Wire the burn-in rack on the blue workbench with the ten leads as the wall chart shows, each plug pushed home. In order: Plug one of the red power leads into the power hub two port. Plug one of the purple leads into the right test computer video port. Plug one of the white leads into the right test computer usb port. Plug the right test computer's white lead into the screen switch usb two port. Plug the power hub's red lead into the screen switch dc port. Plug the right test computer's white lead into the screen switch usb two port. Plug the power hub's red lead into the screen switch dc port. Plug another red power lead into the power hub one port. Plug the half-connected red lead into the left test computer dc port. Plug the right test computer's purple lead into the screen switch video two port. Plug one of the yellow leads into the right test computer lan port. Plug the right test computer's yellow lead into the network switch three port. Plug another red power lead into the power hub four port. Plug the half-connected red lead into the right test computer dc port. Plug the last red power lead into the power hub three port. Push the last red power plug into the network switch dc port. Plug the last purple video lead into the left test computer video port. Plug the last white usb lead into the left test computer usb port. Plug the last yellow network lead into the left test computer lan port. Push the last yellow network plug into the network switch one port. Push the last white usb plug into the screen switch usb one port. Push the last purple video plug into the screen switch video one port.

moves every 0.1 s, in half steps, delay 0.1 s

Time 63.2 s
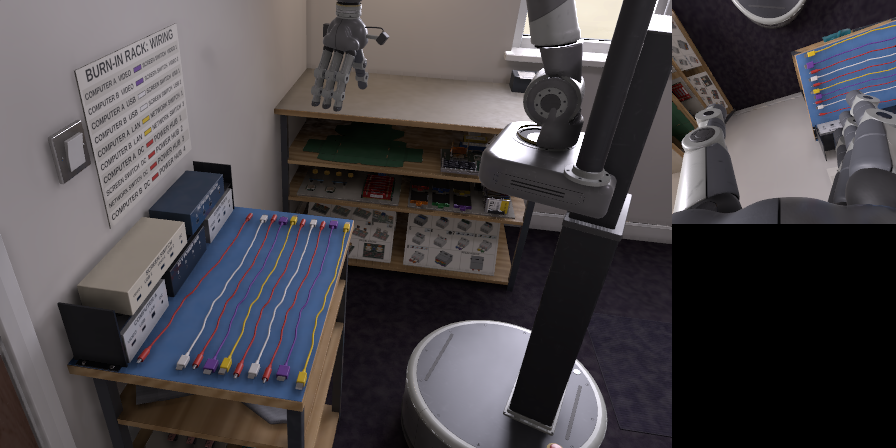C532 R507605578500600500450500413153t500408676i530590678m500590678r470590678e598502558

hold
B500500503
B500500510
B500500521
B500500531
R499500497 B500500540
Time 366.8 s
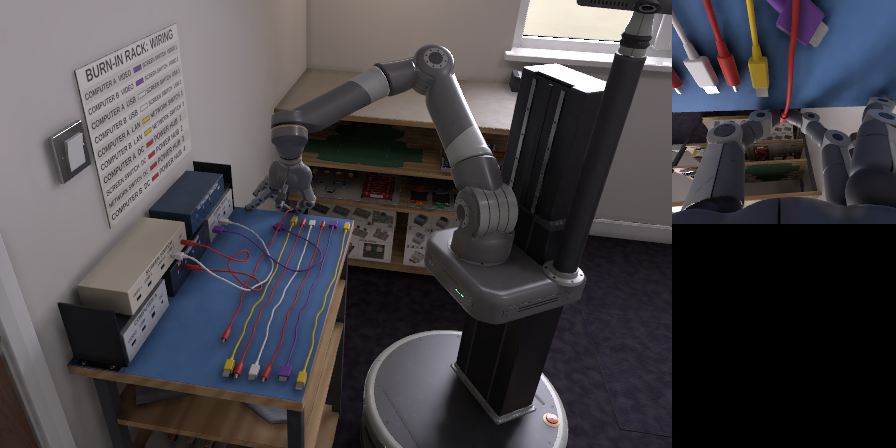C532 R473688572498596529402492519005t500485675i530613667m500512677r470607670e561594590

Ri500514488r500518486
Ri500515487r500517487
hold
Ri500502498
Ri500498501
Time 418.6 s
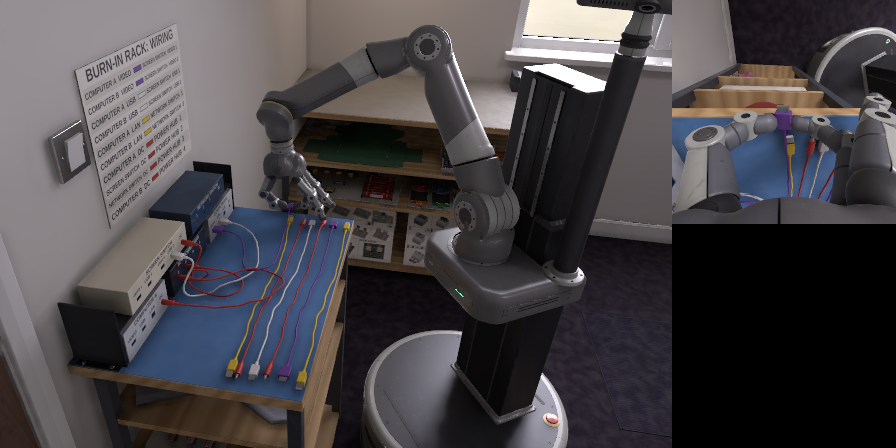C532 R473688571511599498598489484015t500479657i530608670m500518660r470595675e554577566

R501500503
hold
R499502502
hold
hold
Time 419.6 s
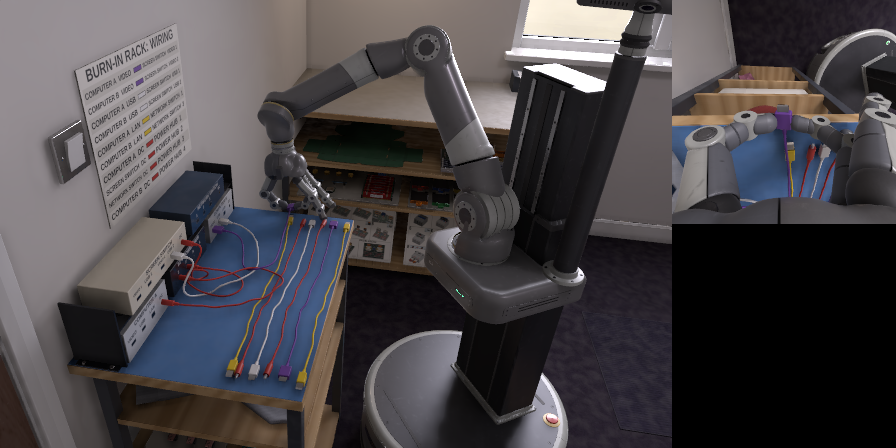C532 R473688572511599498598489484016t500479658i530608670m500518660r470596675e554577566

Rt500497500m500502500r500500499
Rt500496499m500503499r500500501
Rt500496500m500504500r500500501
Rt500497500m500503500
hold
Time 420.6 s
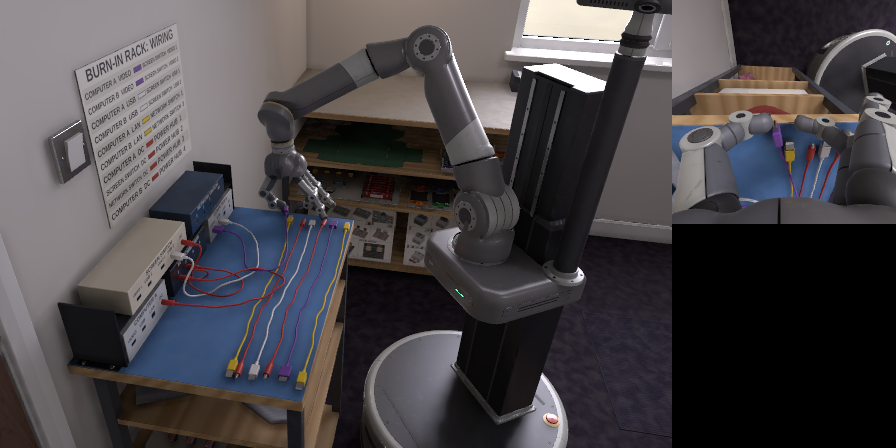C532 R473686572511599498598489484026t500474657i530608670m500523660r470596675e555576565

R501432498500490500500i500507495m500501500r500518491
R500440500499470502500i500510492r500518490e519486487
R500466500499442502500i500507494r500516489e516494501
R500486500499420502500i500505496r500512490e513498506
R500494500499412502500i500506496r500510492e512500508
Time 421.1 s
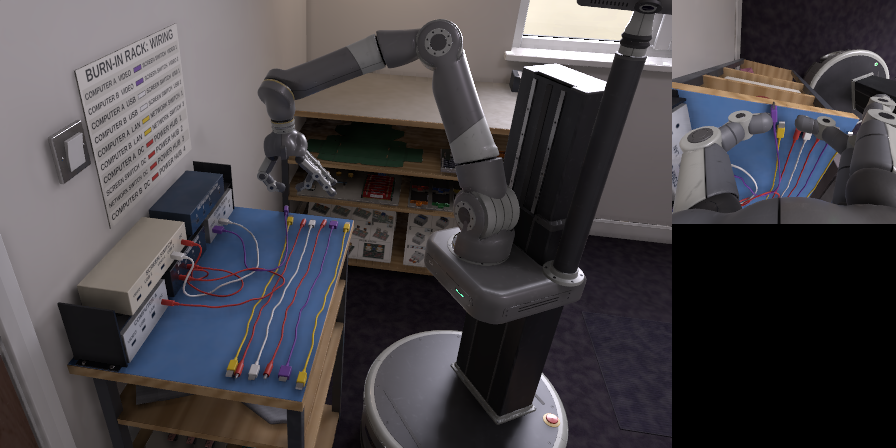C532 R473673572508600502596491525028t500473657i530613667m500524660r470618662e560573562

R502496501499412502500
R500498500499412502500i500510492e517500512
R500496500497412501500r500501499
R501496503497412501500
R499496502497412501500e518506521
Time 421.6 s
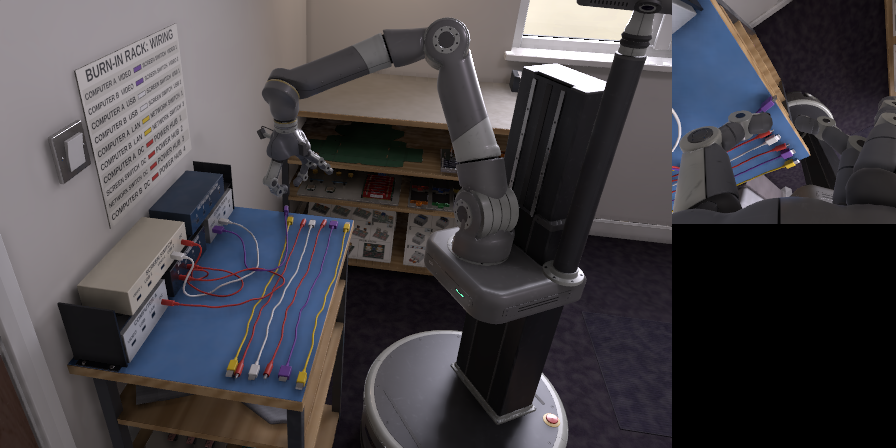C532 R473672573503600506551493585028t500473658i530623658m500524660r470624657e565572564

R500496500496410501500
R501498503496412499500e516512528
R499498502498412499500
R500498500496412499500e511516529
R500496500496412499500
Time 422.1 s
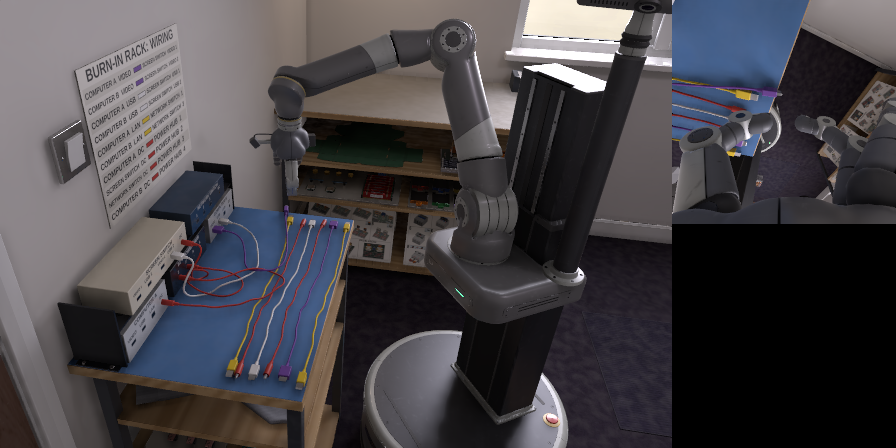C532 R473671573499600504468496595028t500473658i530624657m500524660r470624657e569576572

R501496503496412499500e507520530
R499496502499412497500
R499498502499414497500e498520527
R498498499499418497500
R499508502499436497500
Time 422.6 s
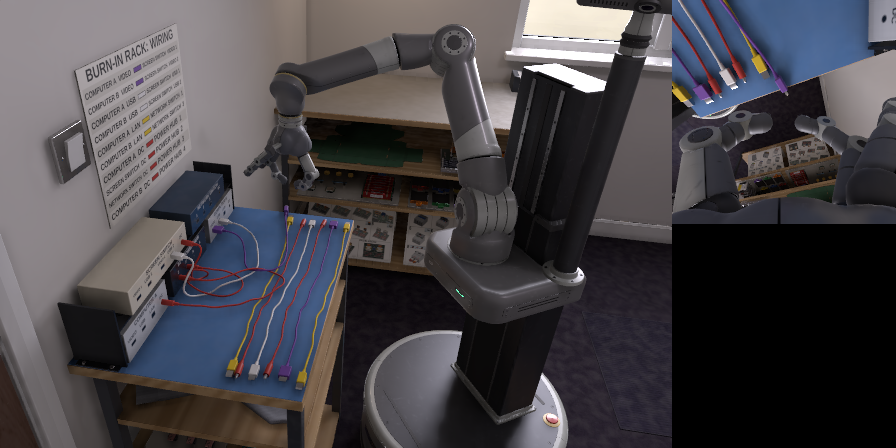C532 R472670573499600500405499532028t500473658i530624657m500524660r470624657e570581579

R500526500501466498500
R501530498501488498500e491516514
R501516498
hold
hold
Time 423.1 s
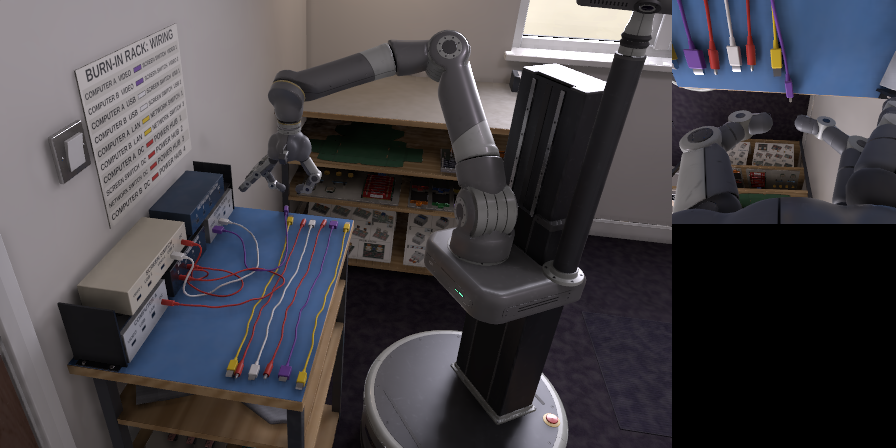C532 R472675573500600500401500516028t500473658i530624657m500524660r470624657e568584582

hold
Rt500498503m500502502
R500500500t500487513m500514512
Rt500463521m500538520
Rt500444516m500556515
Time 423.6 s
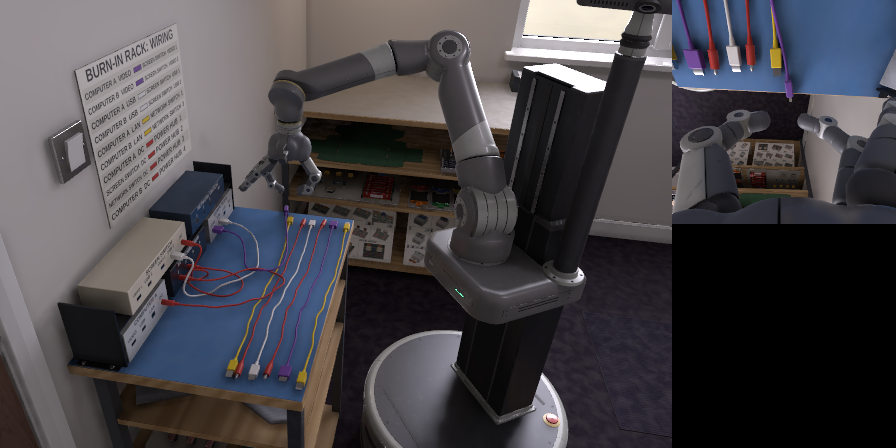C532 R472675573500600500401500516057t500460671i530624657m500540673r470624657e568584582

Rt500449506m500549505
Rt500470499m500530498
Rt500485496
hold
hold
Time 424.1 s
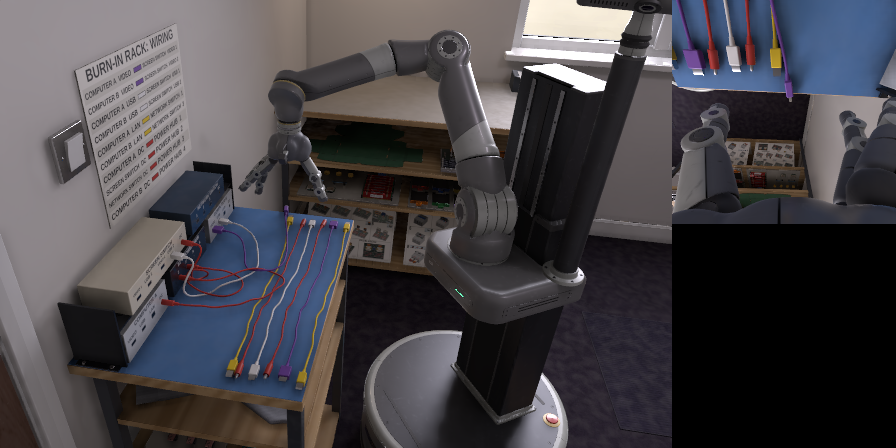C532 R472675573500600500401500516153t500409677i530624657m500591678r470624657e568584582

R501500498504498499500t500505499m500492500
R499502496506498500500t500511500m500488500
R498502493510498501500t500512499m500489499
R499502496513496500500t500510499m500490499
R499502491513496498500t500507500m500489500
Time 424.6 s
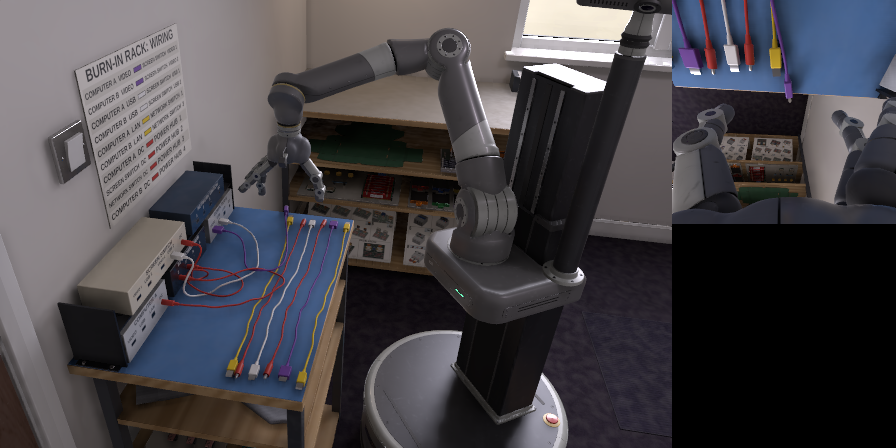C532 R472675572500600507401499514132t500422676i530624657m500576678r470624657e567582579

R497502489515496499500t500506500m500488500
R497502489519496500500t500506500m500488500
R499502489521494501500t500507500m500489500
R499502489521494501500t500507500m500488500
R497504489521494501500t500508500m500488500
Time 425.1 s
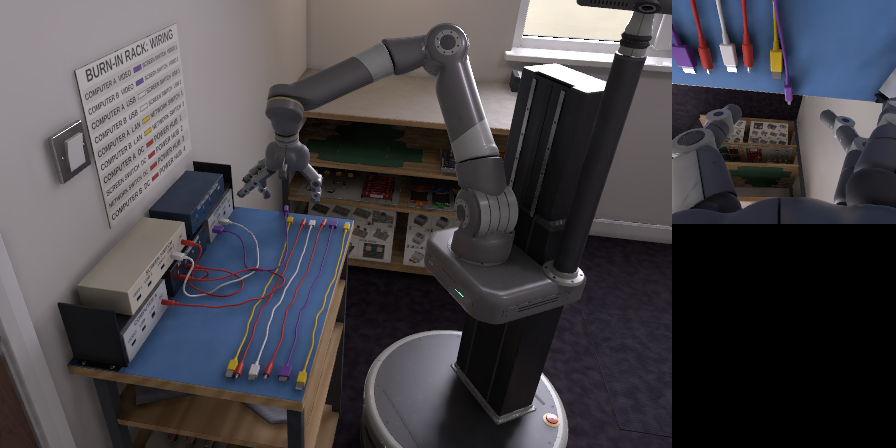C532 R472676570500597524400497509105t500430676i530624657m500558678r470624657e564577571

R498504487521494501500t500509500m500488500
R498504487521494501500t500509500m500488500
R497502489521494501500t500509500m500488500e483492475
R499504489523494501500t500509500m500488500e483492475
R499504489522496503500t500510500m500488500
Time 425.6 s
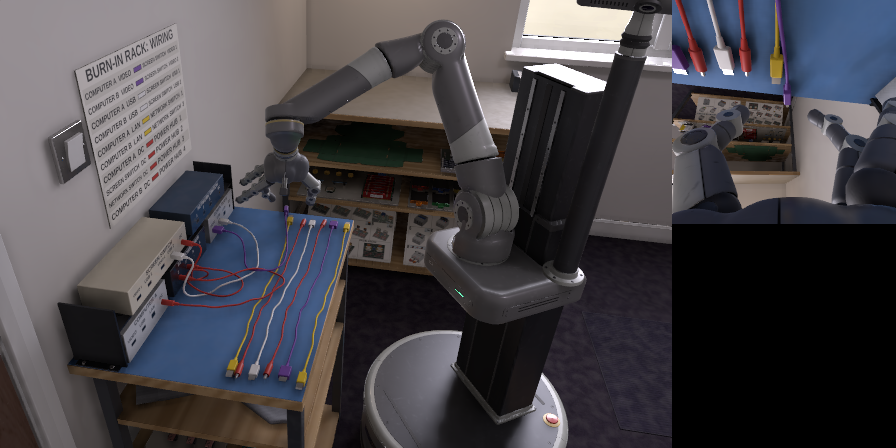C532 R471677567497590544400495503075t500442676i530624657m500540678r470624657e559574563

R498504487520496503500t500510500m500488500
R498504487521494501500t500511500m500488500
R500504487521494501500t500512500m500495500
R499504489520496503500t500512500m500495500
R499504491518496502500t500512500m500497500
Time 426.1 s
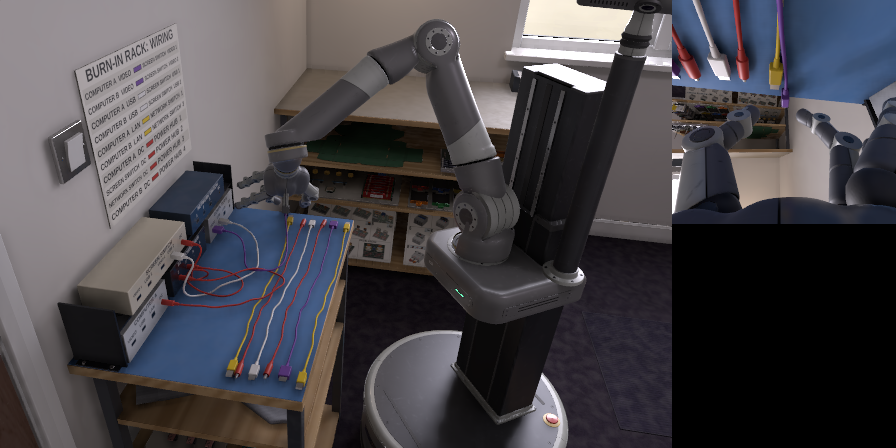C532 R471678564493580560400493498046t500458676i530624657m500527678r470624657e554572556

R499504491516496503500t500513500m500497500
R501502492514496503500t500513500
R500502494512498502500t500509497i500498502m500486495r500498502
R498502493510498501500t500504499i500500499m500499500r500501500
R499502496508498501500t500507498i500499501m500493498r500499501
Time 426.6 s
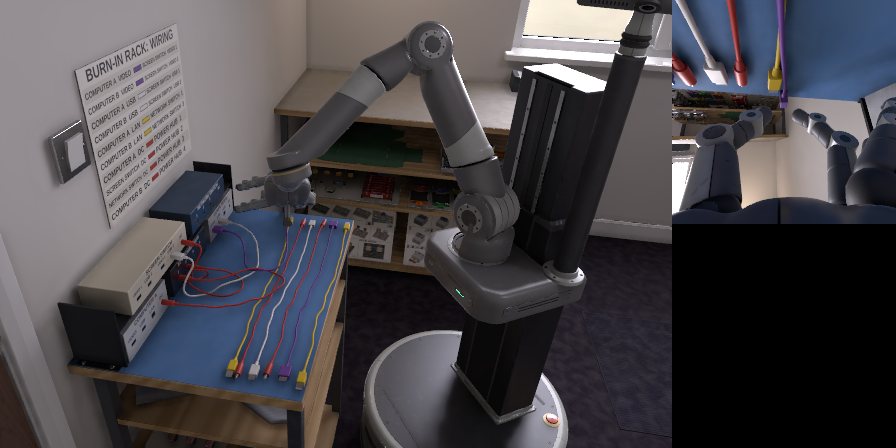C532 R470678562490571569401492494021t500473675i530623658m500517676r470624657e549573551

R501502498t500501501i500501499m500506502r500501499
R501502498502500501500
hold
hold
hold
hold
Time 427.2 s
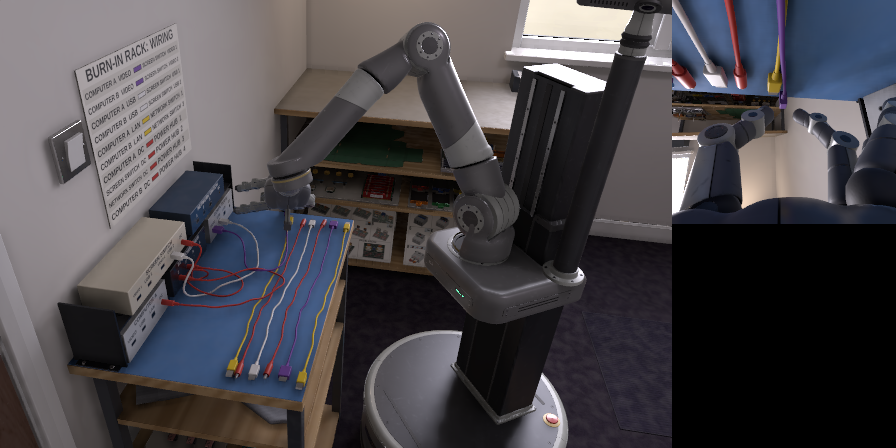C532 R470679562489570571401492493026t500474676i530624657m500523678r470625657e548573551

R499512504501500498500
R498524506501502496500e477518513
R497528508501502496500
R498524506501502496500
R499512502
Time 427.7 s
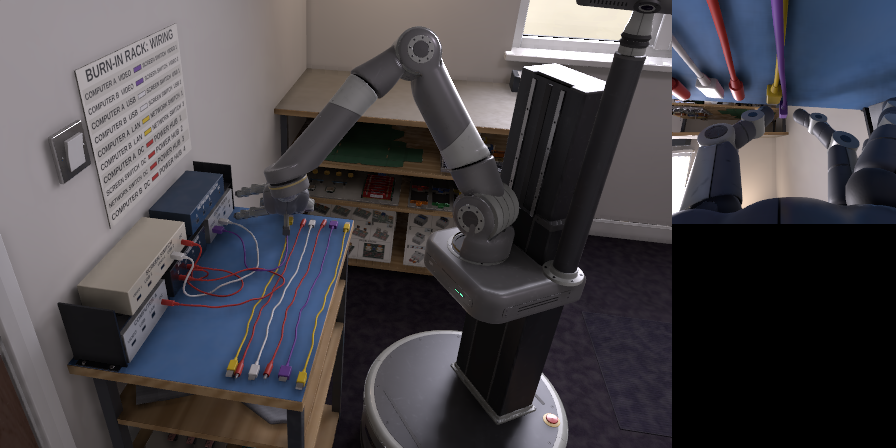C532 R470684564492569572400495495026t500474676i530624657m500523678r470625657e544576553

R500504500
R500504500500500500500
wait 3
R499506502
hold
hold
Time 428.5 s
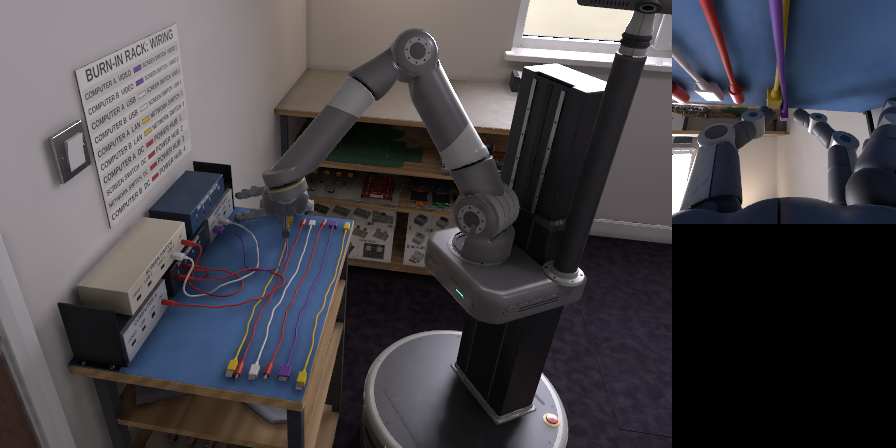C532 R470684564493569572400496495026t500474676i530624657m500523678r470625656e543577553

Rt500505500m500496500
hold
Rm500496500
R497506501t500505500m500496500
Rt500505500m500496500
Rt500506499m500496500
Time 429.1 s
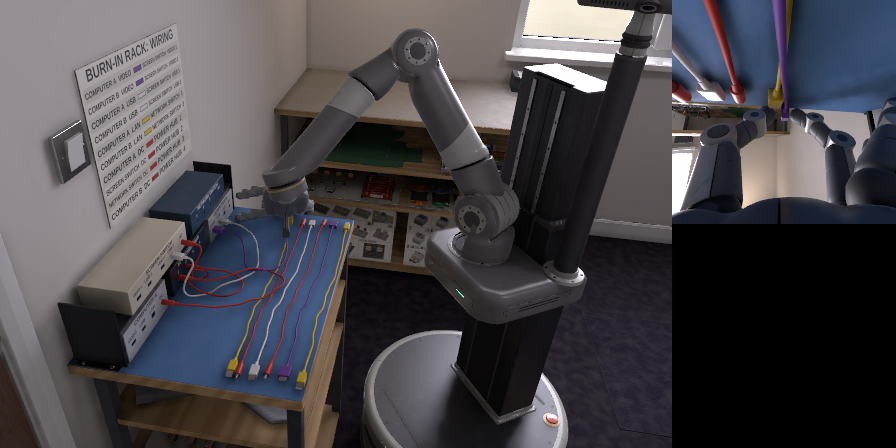C532 R470684564494569572400496495018t500476676i530624657m500517678r470625656e543577553

Rt500507499m500495500
Rm500495500
Rm500495500
Rt500507499m500495500
Rm500495500
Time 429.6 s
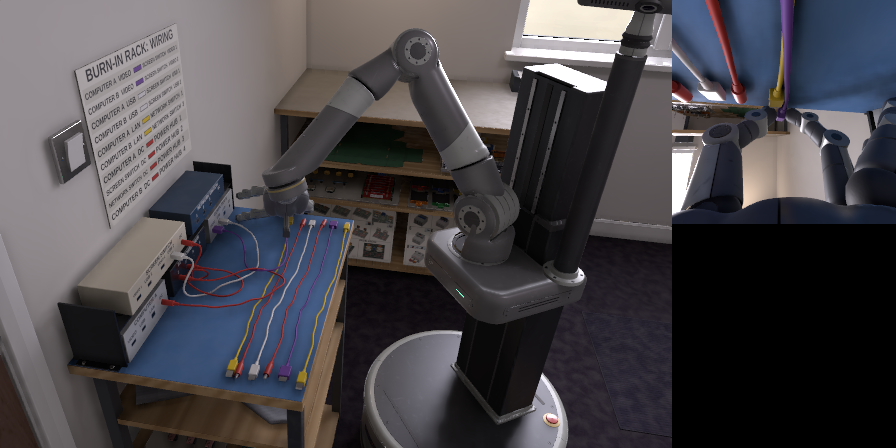C532 R471684564494569572400496495010t500478677i530624657m500511678r470625656e543577553

Rt500504499m500501500
Rt500516494i500497502m500480490r500496503
Rt500529486i500493506m500462475r500493506
Rt500539478i500492506m500451462r500493506
Ri500492506m500453463r500492506
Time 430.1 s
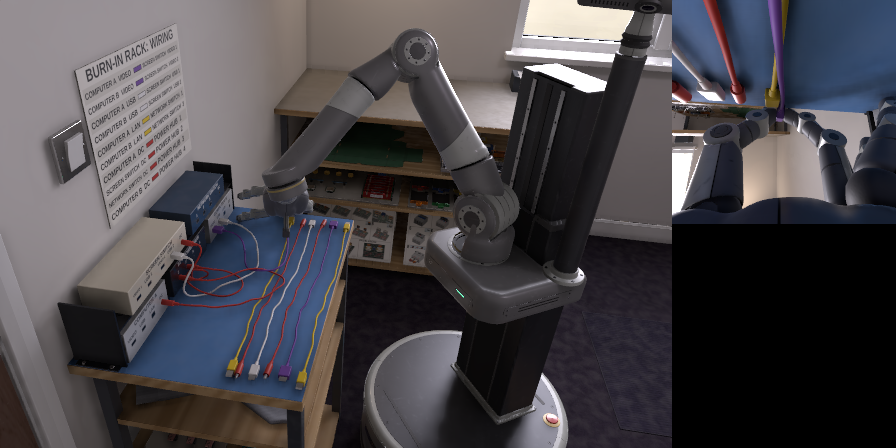C532 R470684564494569572400496495004t500480676i530619661m500507677r470619661e543577553

Ri500492506m500453464r500492506
Rt500536480i500492506r500492505
Ri500492505r500492505
Ri500492505r500492505
Ri500492505r500492505
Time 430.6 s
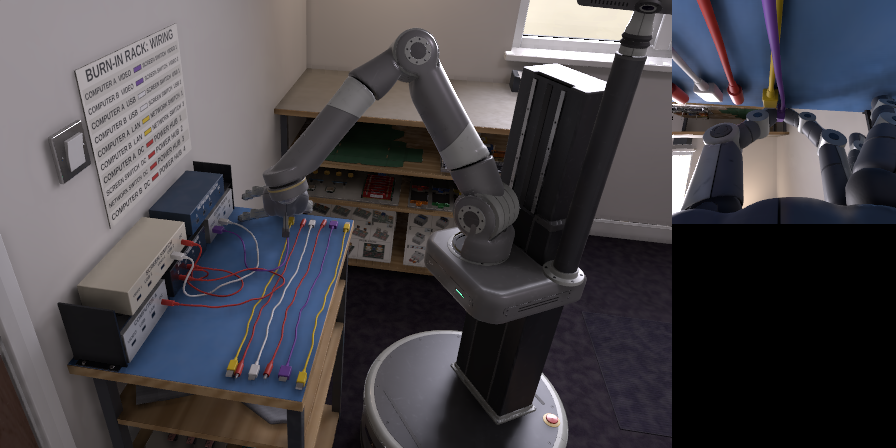C532 R470684564492569572400494495004t500481675i530614665m500508677r470607669e543577553

Ri500513490r500514490
Ri500516486r500519487
Ri500516485r500517487
Rr500509492
Ri500503497
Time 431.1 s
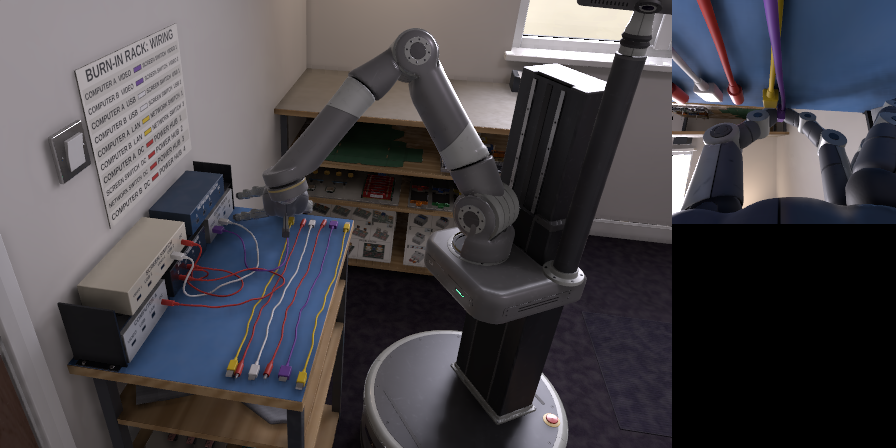C532 R470684564493569572400495495004t500481675i530626655m500508677r470622660e543577553

Ri500502498r500506495
hold
hold
hold
hold
R500480500494500500500
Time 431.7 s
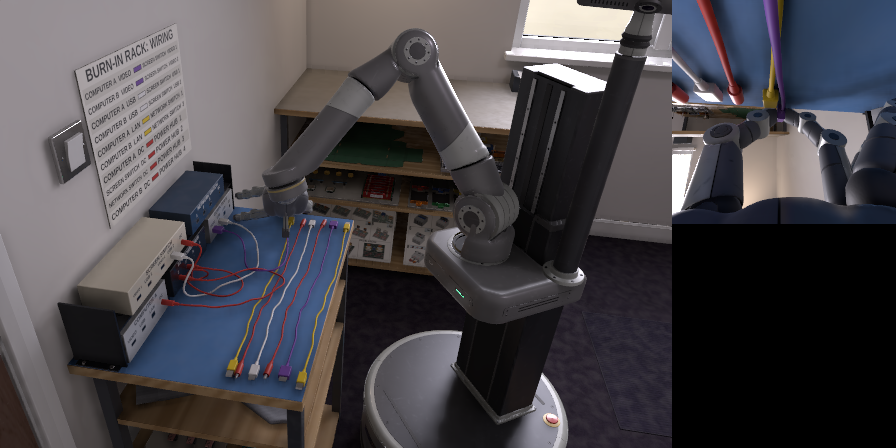C532 R470684564493569572400495495004t500481675i530626656m500508677r470625657e543577553

R499454496490498499500
R499428485485496499500e558466492
R496420467484490499500e563464487
R492432436485476499500e557466475
R488452403489462501500e546472469
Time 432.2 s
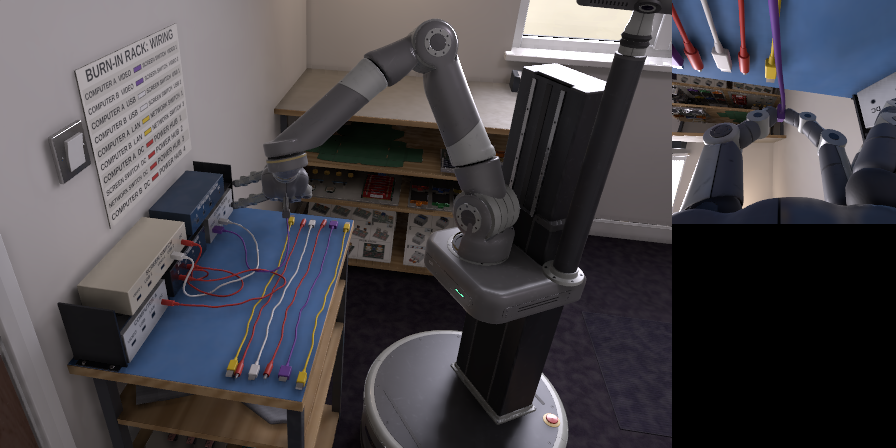C532 R469668555487577562401495485004t500481675i530626656m500508677r470625657e557568549

R488464389491458501500e539478473
R487468386491456501500e533484477
R488470384492454499500e524490485
R486472384492454499500e514494496
R486474384490454499500e504500506
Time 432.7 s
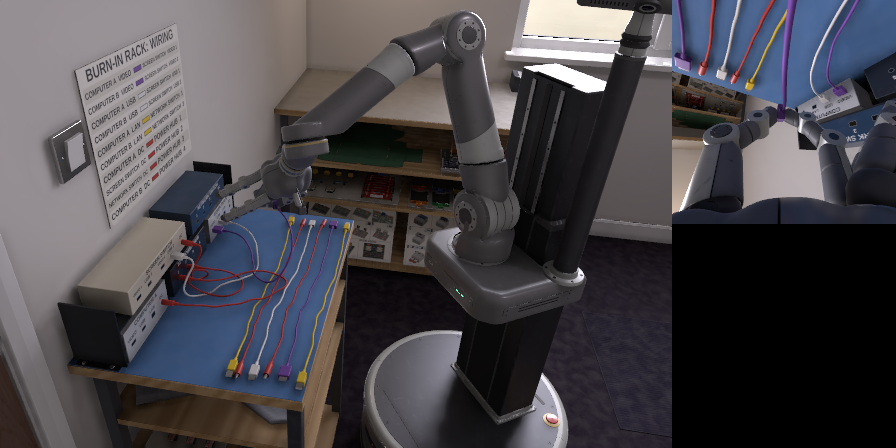C532 R465659527465581548414493449004t500481675i530626656m500508677r470625657e565564543

R486476384490454499500e494506513
R484476383491454497500e482510517
R484478383491454497500e469514517
R484480383491454497500e461518515
R483480385491454495500e454520510
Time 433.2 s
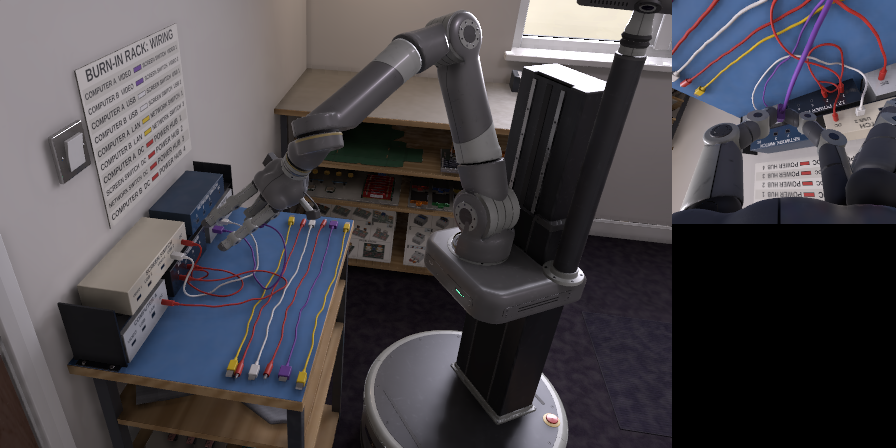C532 R461653494452585523443490418004t500481675i530626656m500508677r470625657e559567546

R484484396493456496500e451522507
R485488411493462496500e454520506
R490490434494472498500e463518503
R492492453496482499500
R496496475498490499500
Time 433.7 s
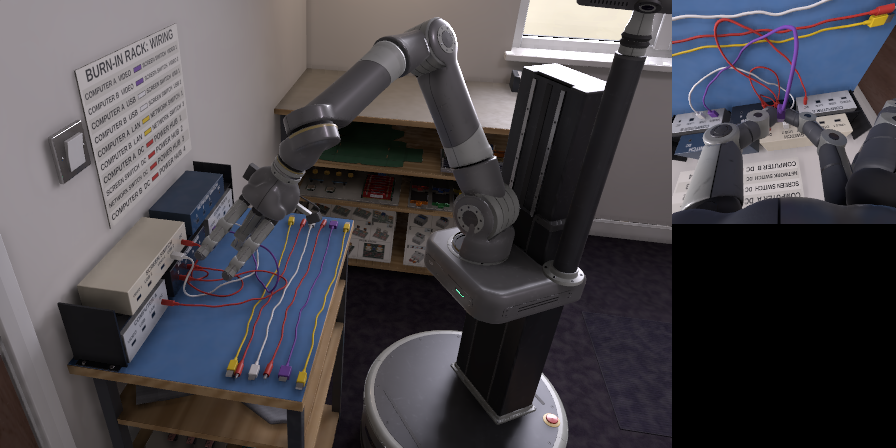C532 R458649469451587502473487405004t500481675i530626656m500508677r470625657e549571546

hold
hold
hold
hold
hold
R506500500523490506500
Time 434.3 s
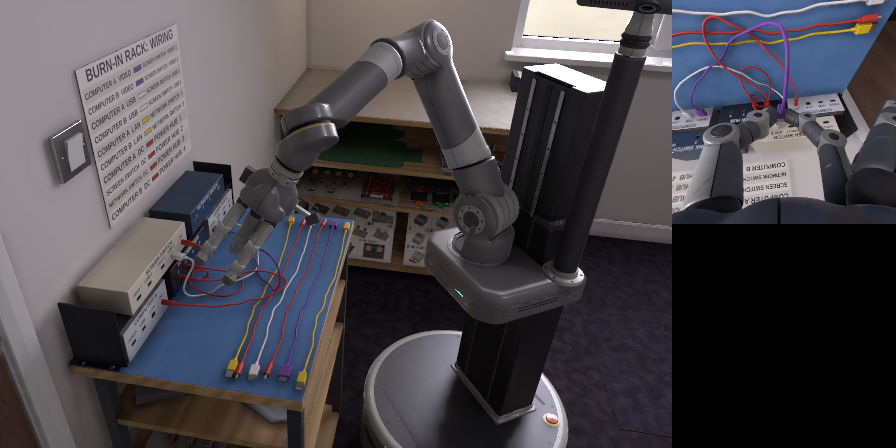C532 R457649467451587500476486404004t500481675i530626656m500508677r470625657e548571546

R512498502551478513500
R517496499561474514500
R518494504559472511500e518480428
R517494506557472506500e511488442
R517496506554472501500e508492452
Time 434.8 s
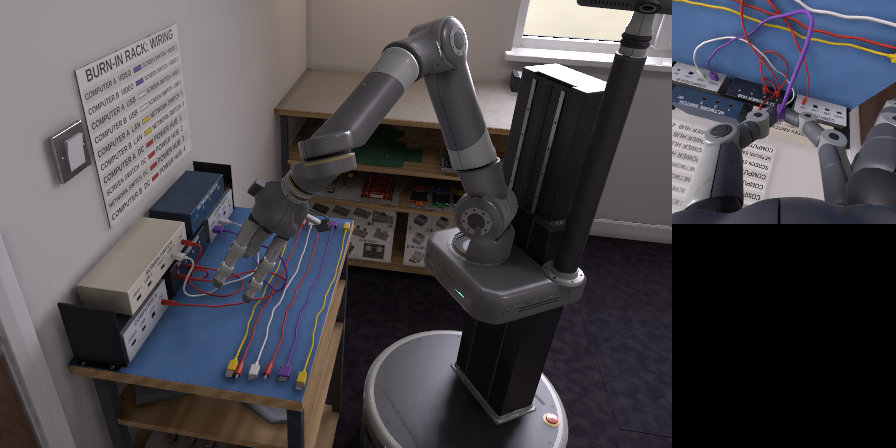C532 R460648469441576526497530405004t500481675i530626656m500508677r470625656e553565528

R515494507541476490500
R514494509523484480500
R509494511500498468500
R505492510478512457500
R500494513458526450500e451528553
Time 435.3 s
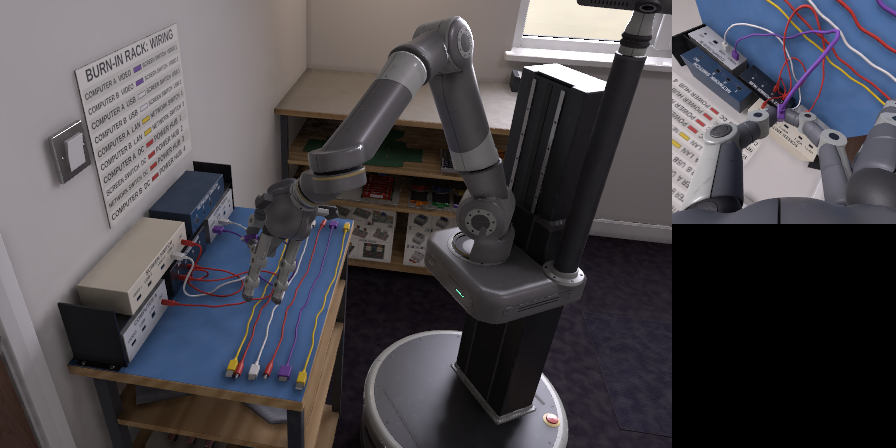C532 R464646471450580534518548414004t500481675i530626656m500508677r470625656e552566527

R496496513440540446500e437542574
R491498514427552448500e438552591
R490500511421558453500e449560609
R488502511420562461500e469564625
R486506510424564468500
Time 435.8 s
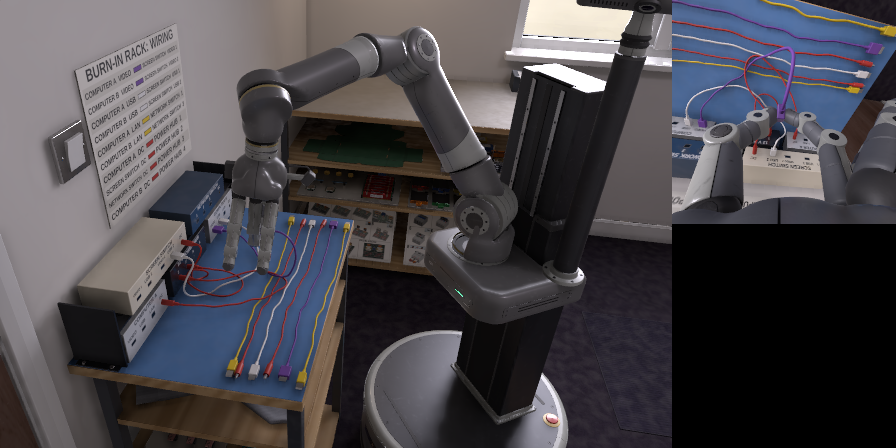C532 R464646473497599485485485402004t500481675i530626656m500508677r470625656e539579553

R487506508433558480500
R488506504444552490500
R489504503456544500500
R489504501464538507500
R489504501469534511500
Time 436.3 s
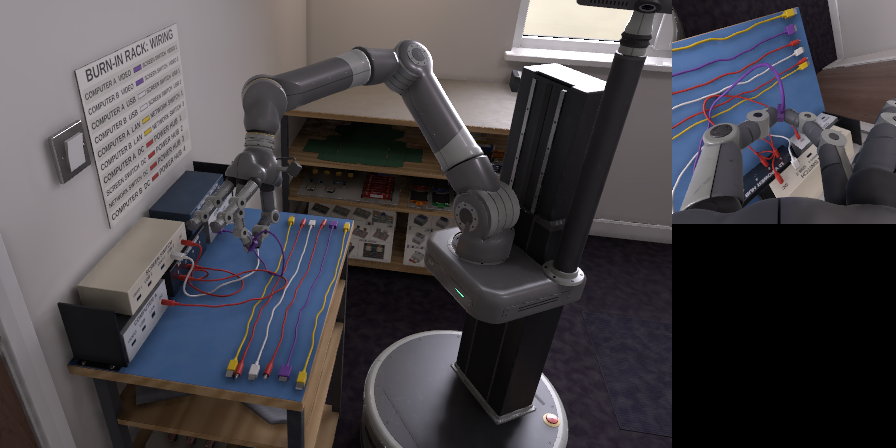C532 R460648473488579440443445439004t500481675i530626656m500508677r470625656e547590577

R488506498474532515500
R486508497479528518500
R487506496482524522500
R487506496484522524500
R487508496485520525500
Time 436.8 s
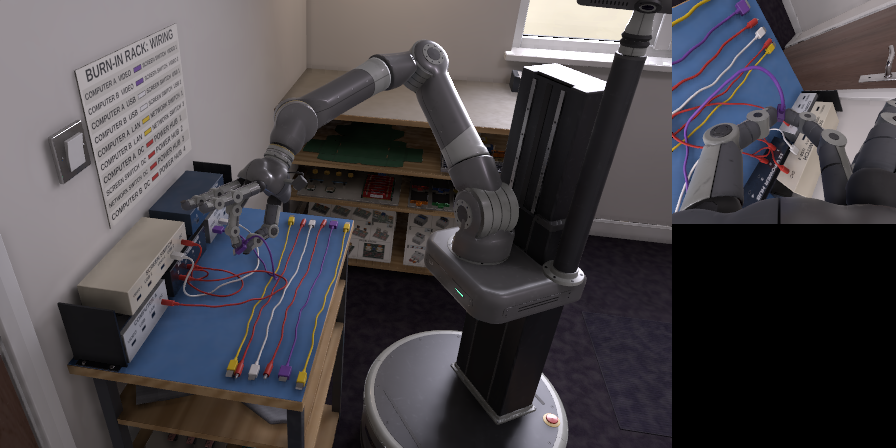C532 R455649472457560432442424470004t500481675i530626656m500508677r470625656e557589583

R485508495490518524500
R485506495492516525500
R487506496494512523500
R487508496494510523500
R485508495494510523500
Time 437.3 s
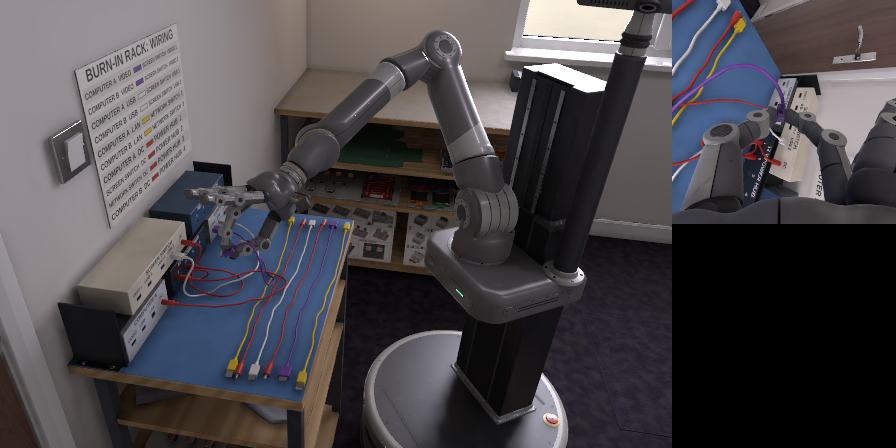C532 R451651471439545435456412481004t500481675i530626656m500508677r470625656e561581576

R485508495496508524500
R485508495497508522500
R484506497497508522500
R487506496497506522500
R484508497497504522500
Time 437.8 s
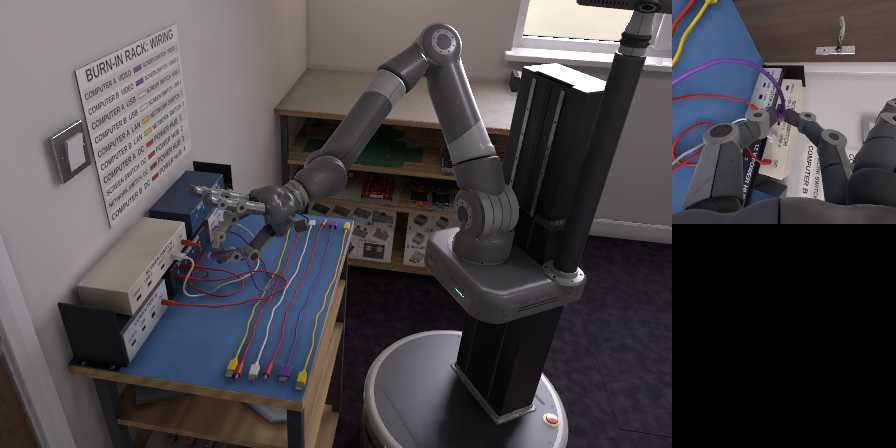C532 R446652470426527438475404487004t500481675i530626655m500508677r470625656e556577567

R483508494499504523500
R483508494499504521500
R485508495497504520500
R486508497497502520500
R492504497
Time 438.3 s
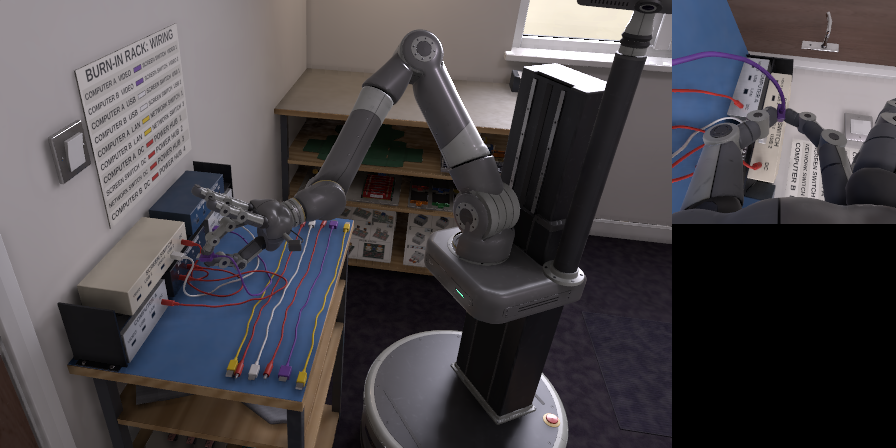C532 R442654468420510440495401490004t500481675i530626655m500508677r470625656e544584567

R496500499499500504500
R500500500
hold
R497502501
R486510504492504504500
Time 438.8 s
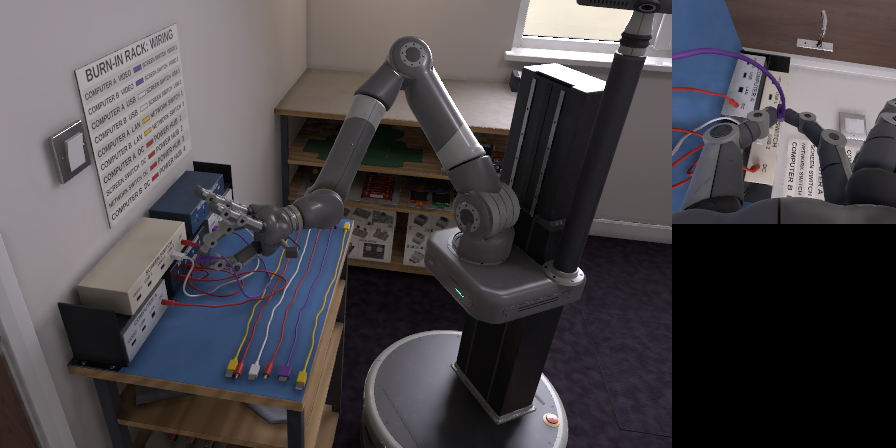C532 R441655468420507440499401490004t500481675i530626655m500508677r470625656e543585568

R472520508483504507500
R464530507481504506500
R462530506485502506500
R468528500490500505500
R475522500493500502500
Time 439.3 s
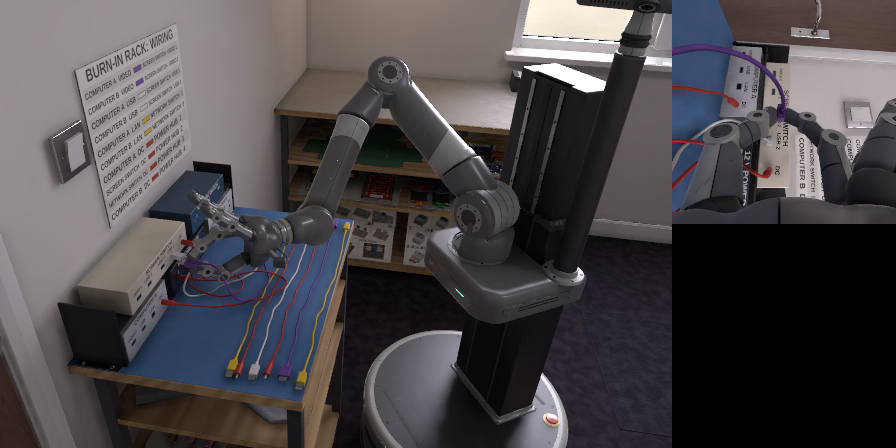C532 R432661470418495442504400503004t500481675i530626655m500508677r470625656e529603575

R485514499
hold
hold
hold
hold
R492498499505500504500
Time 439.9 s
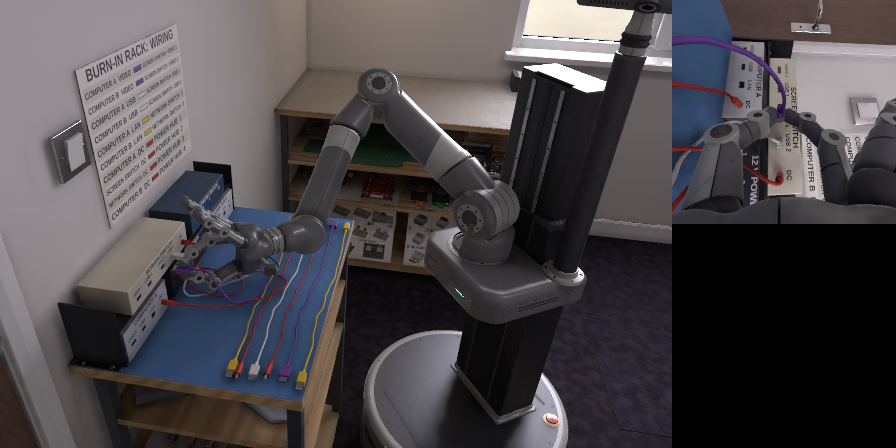C532 R430663470418494442504400505004t500481675i530626655m500508677r470625656e527606575

R484498499511502506500
R482498498511502506500
R481498500509502503500
R480500504
R480500502
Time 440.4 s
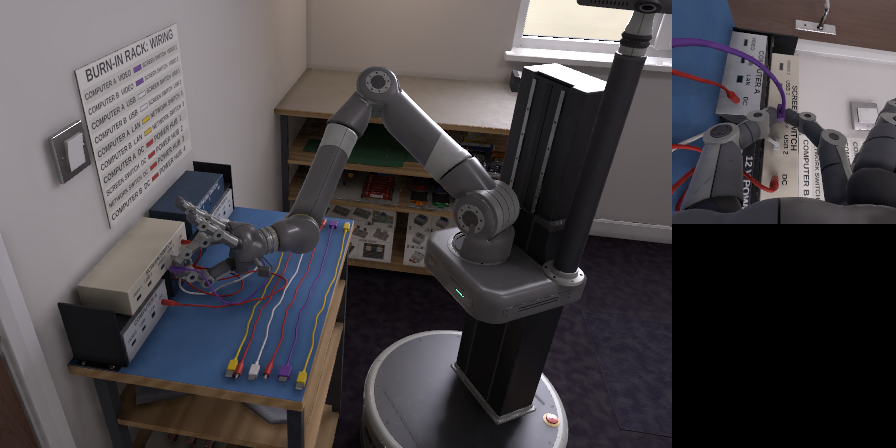C532 R425663470418496443508400497004t500481675i530626655m500508677r470625656e526603571

R480500504
R480498504
R475498504
R471498505
hold
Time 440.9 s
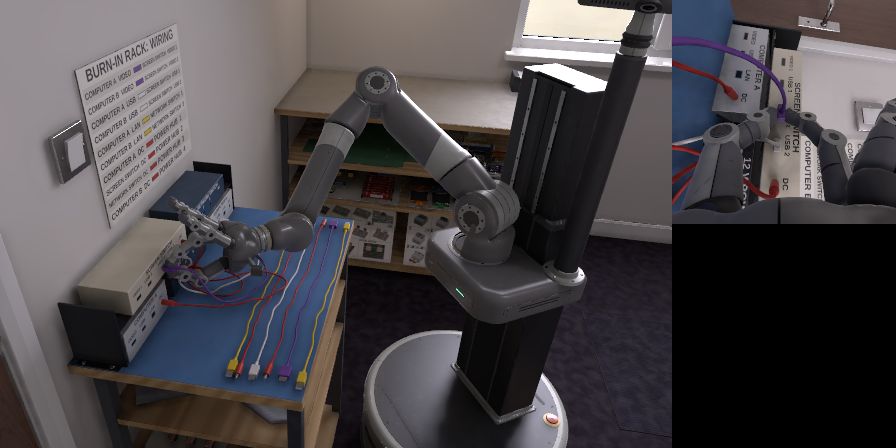C532 R422663470418496443507400497003t500482675i530626655m500508677r470625656e525604571

Ri500501499r500501499
hold
hold
R487498502i500501499
R494498500
R500498500
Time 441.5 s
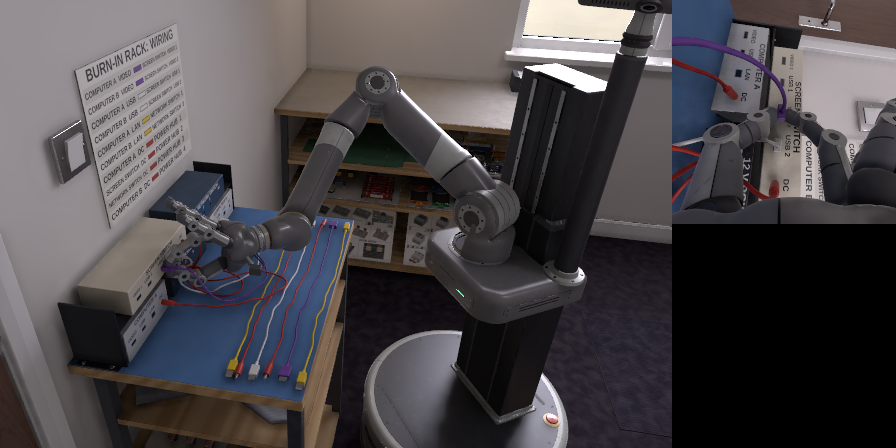C532 R422663470418496443507400497004t500482674i530626656m500508677r470625657e525604571

R504498499
R504498499
hold
R504500499
hold
Rt500511497i500499501m500474484r500500499
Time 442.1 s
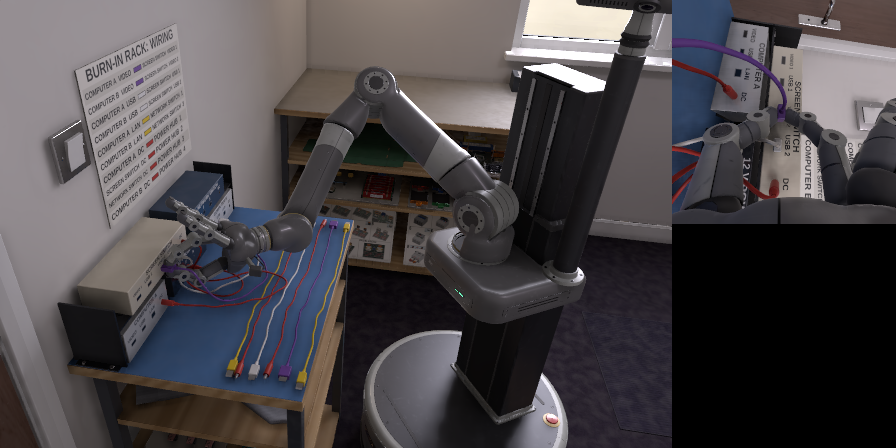C532 R422663470418496443508400497004t500481675i530626656m500508677r470625657e525604571

Rt500488501m500523501
Rt500487501m500526501r500502498
Rt500487501m500529501r500503497
Rt500491500m500509501r500503497
R500500500t500499500m500497500r500504496
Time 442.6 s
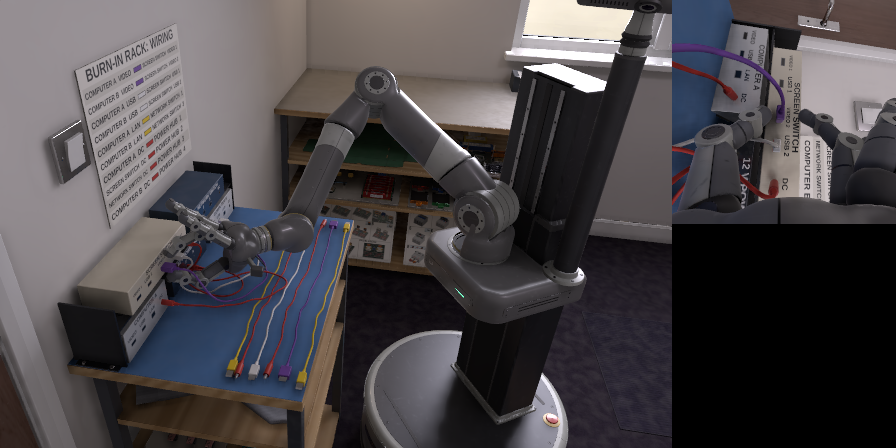C532 R423663470418496443508400497043t500468676i530625657m500534678r470621660e525604571

Rt500503500r500503497
Rm500495500
hold
Rt500502500r500503497
R501500503
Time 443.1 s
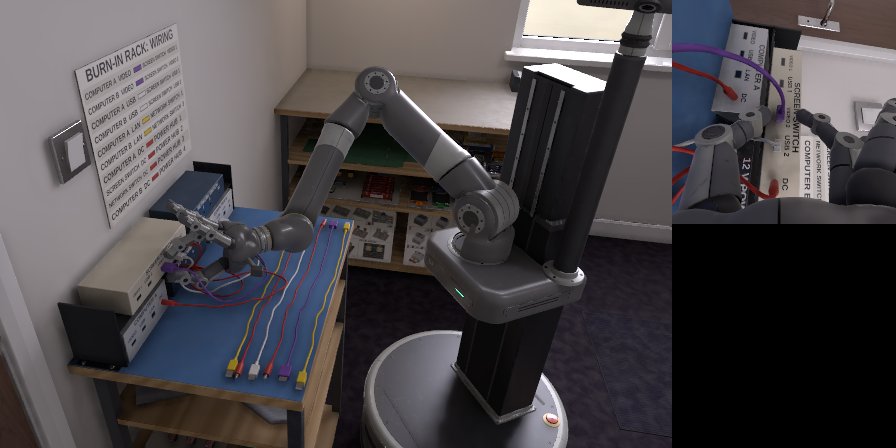C532 R423663470418496443508400497033t500471676i530625657m500527678r470620662e525604571

R513500513r500503497
R527498521r500503497
R541498528r500503497
R549498531r500503497
R553492530500498500500
